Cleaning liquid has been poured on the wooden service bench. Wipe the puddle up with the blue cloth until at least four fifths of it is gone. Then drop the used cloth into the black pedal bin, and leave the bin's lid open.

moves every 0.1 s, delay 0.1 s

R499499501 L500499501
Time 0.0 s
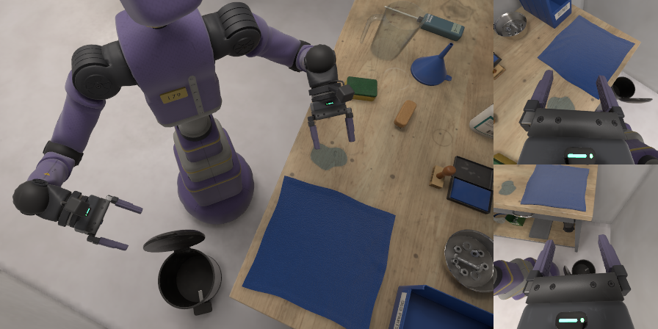C568 R441656275586545476480487403068e384671325 L549654322522549416402511482068e536671401

L500501499
L499505495502499501500
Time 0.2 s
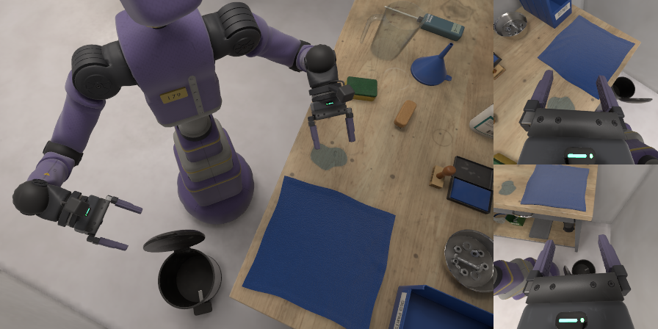C568 R441655275586545476480487403068e384671325 L549654322522550416402511482068e536671401

L499510487504497502500
R500500501 L500515479506495504500
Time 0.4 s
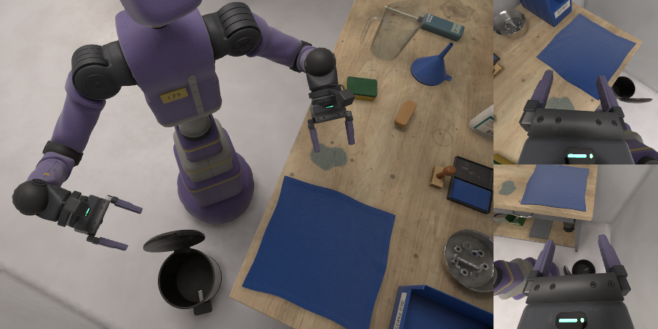C568 R441655275586545476480487403068e384671325 L549656320522552417402511481068e537670400

L500520472508494505500
L500524466509493506500
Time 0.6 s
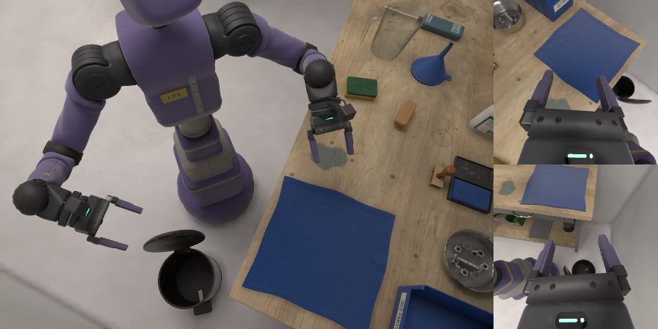C568 R441656275586545476480487403068e384671325 L549660314523557421403509477068e539669396

L500527463510492507500e501501454
L499528461511492507500
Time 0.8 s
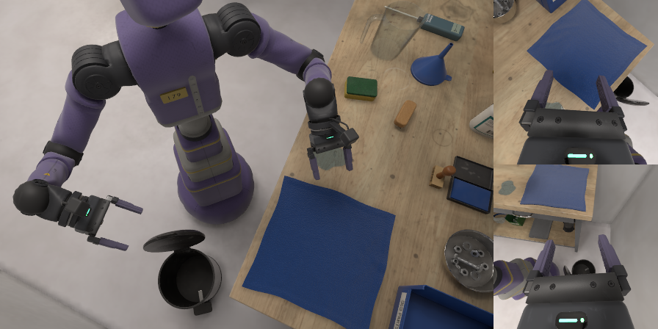C568 R442656275586545476480487403068e384671325 L550666306525563427404506472068e542667389

L498527461511492506500
R499499502 L498526463510493506500
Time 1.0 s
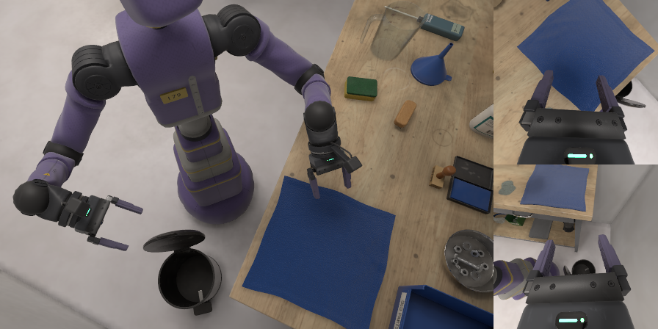C568 R442656275586545476480487403068e384671325 L550672297526571434406503467068e541668379

L498525465508494506500
L498525466507494505500
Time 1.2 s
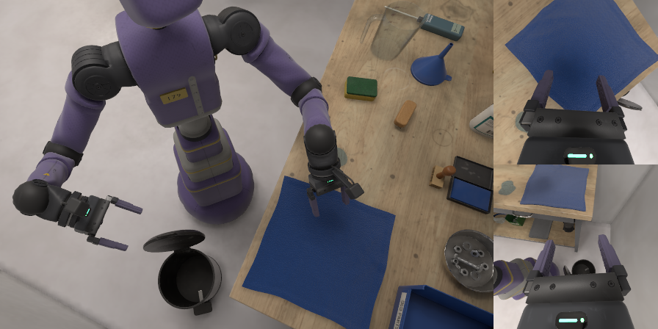C568 R441656275586545476480487403068e384671325 L549678289525577441407502462068e538668369

L498522470506495504500e489489466
L498518475505497503500e494484474
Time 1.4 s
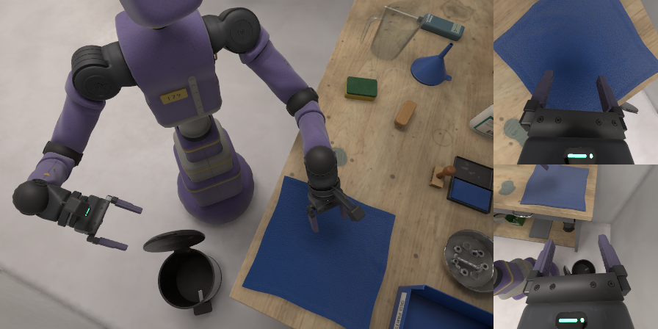C568 R441655275586545476480487403068e383671325 L549684281525581447409501459068e535667360

L499513482503498502500e495487480
L499508489501498501500e494492486
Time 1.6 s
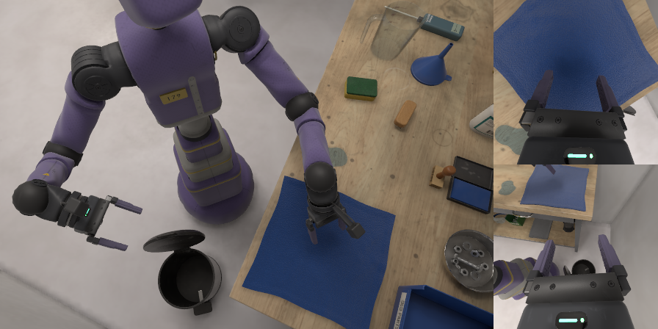C568 R441655275586545476480487403068e383671325 L549687276525583450410501457068e534664355

L499504495500499501500
hold
